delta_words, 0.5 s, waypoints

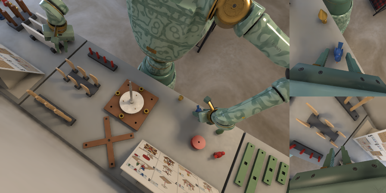R -360 603 494, -26 96 -11, -90 -28 -33, 22. L 337 799 259, -11 90 43, 97 0 26, 54. Base. Camera 832, 4 92 40, 100 -5 0

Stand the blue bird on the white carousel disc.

R right 0 tipaway 0 L left 2 down 17 away 8 ccw 1 B500500500
